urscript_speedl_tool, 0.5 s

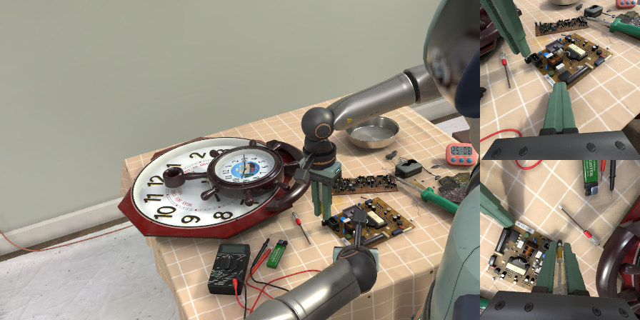R 93 681 812, 0 100 0, -77 0 64, 12. L 148 711 718, 17 56 81, 98 -1 -20, 0. Camera 1247, -8 53 84, 99 14 0

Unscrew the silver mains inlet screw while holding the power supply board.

speedl(in_tool([-0.001, 0.002, -0.017, 0.00, 0.00, 1.20]), a=5) # right
rq_move(255) # right
speedl(in_tool([0.000, 0.000, 0.000, 0.00, 0.00, 0.00]), a=5) # left
rq_move(255) # left
